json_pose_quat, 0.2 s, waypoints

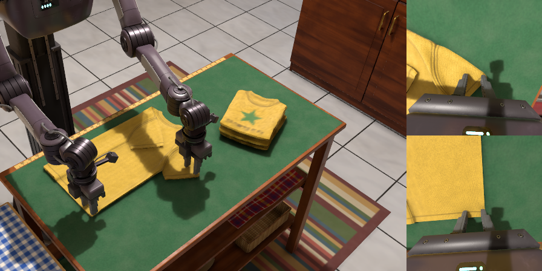R 547 -220 22, 0 1 -100, 100 0 0, 30. L 626 99 22, 0 0 -100, 100 1 0, 30. Base. Camera 1338 -623 1121, -49 53 -69, 69 72 6
{"right": {"position": [0.547, -0.220, 0.022], "rotation": [0.001, -0.706, -0.708, -0.003], "gripper": 0.030}, "left": {"position": [0.626, 0.099, 0.022], "rotation": [0.002, -0.704, -0.710, 0.000], "gripper": 0.030}, "base": [0.000, 0.000, 0.000]}

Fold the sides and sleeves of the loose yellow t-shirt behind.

{"right": {"position": [0.547, -0.220, 0.016], "rotation": [-0.002, -0.706, -0.708, 0.002]}, "left": {"position": [0.626, 0.099, 0.016], "rotation": [0.001, -0.707, -0.707, 0.000]}}
